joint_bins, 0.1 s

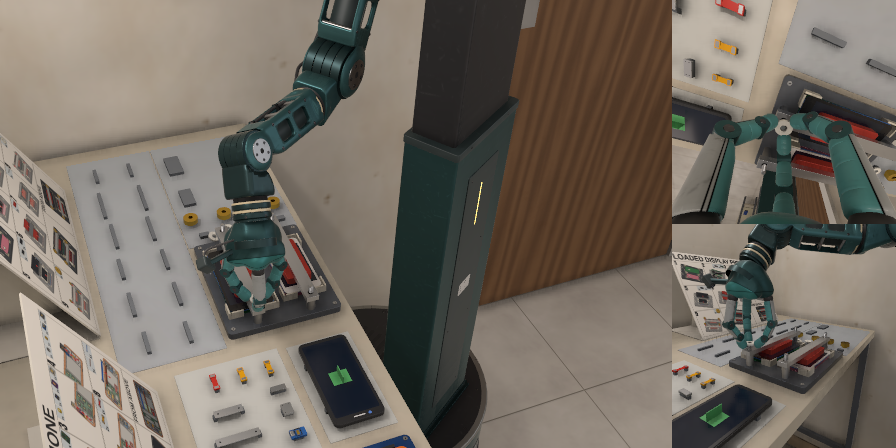R joints -95 19 73 29 -63 132, -8 452 69, 0 0 -100, 73 -68 0, 18, tips 0 -17 153, 15 9 152, -16 9 152. Torso joints 825. Base. Camera -661 1200 1030, 43 -64 -63, -82 -58 3

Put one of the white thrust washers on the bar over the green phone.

128 128 125 129 130 126 5 128 128 128 128 128 128 128 128 128 128 128 128 128
